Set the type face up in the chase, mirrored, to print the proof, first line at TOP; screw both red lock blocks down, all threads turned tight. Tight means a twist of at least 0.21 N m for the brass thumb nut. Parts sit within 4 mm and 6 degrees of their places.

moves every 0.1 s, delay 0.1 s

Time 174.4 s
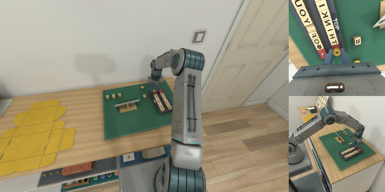C547 R524669424497600499400497492025e544562352

hold
R500502500
R501502499
R501502498500499500500
hold
R503502498
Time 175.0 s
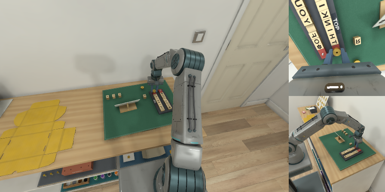C547 R524669424497600499400497492025e544562352

hold
R503503496
R504502495
R505502495
R504503497
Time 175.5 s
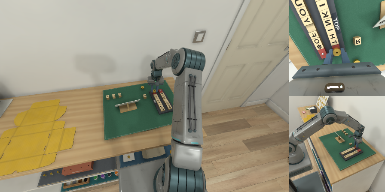C547 R524669424497600500400497492025e545562352

R504503499499501500500
R503504500
R503503501
R502501501500500500500
R501500501
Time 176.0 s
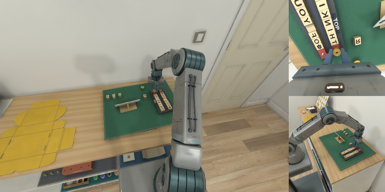C547 R524669425497600499400497492025e545562353

R501500501
R499501501
hold
R499502501500499500500
R500502500
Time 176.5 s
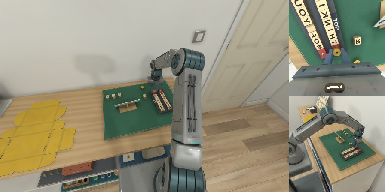C547 R524669424497600499400497492025e544562353

hold
R499502499
hold
R498502497
hold
R497502496
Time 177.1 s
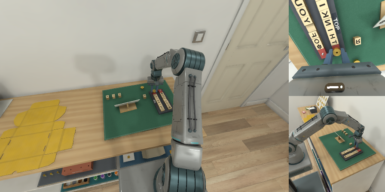C547 R523669424497600500400497491025e544562352

R500500500500500500500
hold
hold
hold
hold
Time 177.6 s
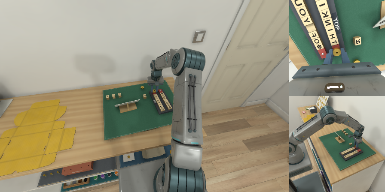C547 R524669424497600500400497492025e544562352

R500500499500500500511
hold
hold
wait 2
R500502500500501498500
R500503499500501497500e499502502
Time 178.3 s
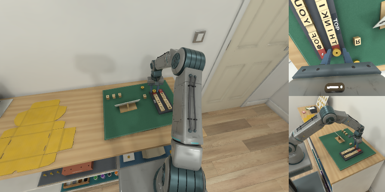C547 R524669424498600500400498492036e544562352

Re501502501
hold
hold
hold
R500500500500524500487
